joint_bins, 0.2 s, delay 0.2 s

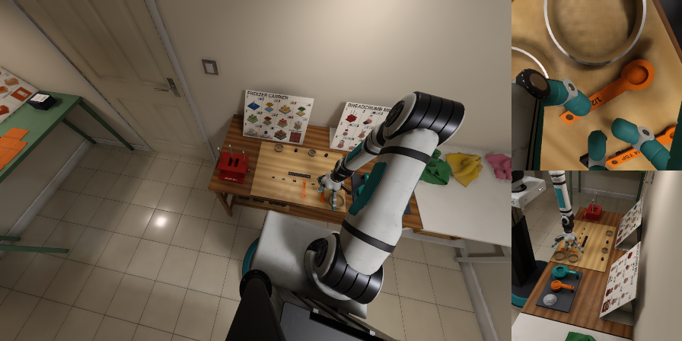R joints 8 51 117 -2 11 -104, 476 -59 54, 0 -1 -100, -13 99 -1, 29, tips 0 -22 132, 113 -36 129, 13 18 132, -13 18 132, -113 -37 129. Torso joints 886. Base. Camera 4 208 963, 45 14 -88, 31 -95 0

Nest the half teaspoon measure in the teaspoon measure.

127 128 128 125 128 132 46 128 128 128 128 128 128 128 128 128 128 128 128 128 128 128 128 128 128 128
